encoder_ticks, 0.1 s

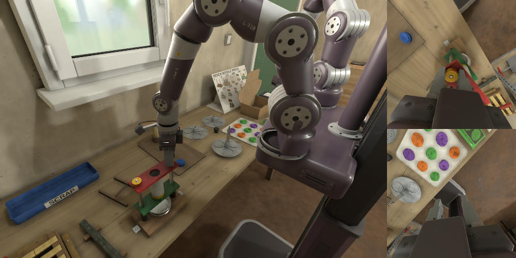R joints 36 1 30 131 0 19 1, 248 -327 273, 0 0 -100, -60 -80 0, 42. L joints 26 18 37 104 0 22 -165, 359 334 218, 0 0 -100, -66 75 0, 28. Torso joints 821. Base. Camera -40 661 666, 56 -63 -53, -74 -67 1
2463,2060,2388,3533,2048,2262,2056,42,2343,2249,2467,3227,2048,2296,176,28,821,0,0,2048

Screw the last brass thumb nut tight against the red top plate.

2463,2060,2387,3533,2048,2262,2055,42,2343,2249,2466,3227,2047,2297,169,0,821,0,0,2048
